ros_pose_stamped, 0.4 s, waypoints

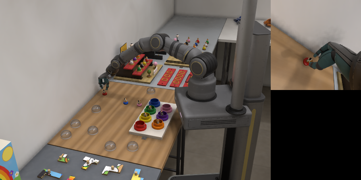R 559 -382 46, 0 0 -100, 81 -59 0, 12, tips 12 22 104, 13 57 105, 5 37 62. Base. Camera 418 1363 936, -2 -89 -46, -100 4 -3
pose: {position: {x: 0.5594, y: -0.3816, z: 0.0456}, orientation: {x: -0.891, y: -0.455, z: 0.002, w: 0.000}}
gripper: {position: 0.0118}
thumb: {thumb_x: 0.0122, thumb_y: 0.0224, thumb_z: 0.1044}
index: {index_x: 0.0126, index_y: 0.0570, index_z: 0.1055}
middle: {middle_x: 0.0053, middle_y: 0.0366, middle_z: 0.0622}
base: {forward: 0.0000, left: 0.0000, turn_left: 0.000}

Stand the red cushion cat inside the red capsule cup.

pose: {position: {x: 0.5593, y: -0.3816, z: 0.0297}, orientation: {x: -0.891, y: -0.455, z: 0.002, w: 0.000}}
gripper: {position: 0.0020}
thumb: {thumb_x: 0.0128, thumb_y: 0.0279, thumb_z: 0.1034}
index: {index_x: 0.0138, index_y: 0.0496, index_z: 0.1046}
middle: {middle_x: 0.0043, middle_y: 0.0366, middle_z: 0.0622}
base: {forward: -0.0003, left: 0.0000, turn_left: 0.000}
